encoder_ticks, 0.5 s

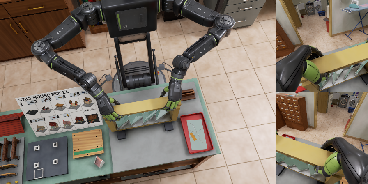R joints 91 55 -95 105 70 -40 69, 555 -144 1041, 3 51 -86, 100 1 4, 51, tips 14 13 124, 21 79 125, 4 80 126, -13 78 122, -28 79 109. L joints 91 46 -95 108 57 -46 86, 550 81 1045, 6 -49 -87, -100 -2 -6, 51, tips 14 -17 124, 21 -83 125, 4 -83 125, -12 -83 122, -27 -92 108. Torso joints 462. Base. Camera 982 -51 2107, -43 1 -90, 16 99 -6
3079,2674,971,3244,2840,1591,2838,51,14,13,124,21,79,125,4,80,126,-13,78,122,-28,79,109,3086,2576,969,3275,2699,1520,3027,51,14,-17,124,21,-83,125,4,-83,125,-12,-83,122,-27,-92,108,462,0,0,2048

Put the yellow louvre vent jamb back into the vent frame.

3066,2673,969,3246,2819,1596,2853,37,19,64,104,20,52,119,4,64,122,-12,70,120,-28,77,109,3072,2577,969,3278,2670,1520,3050,36,20,-65,104,21,-57,121,4,-68,122,-12,-76,120,-27,-89,109,462,0,0,2048
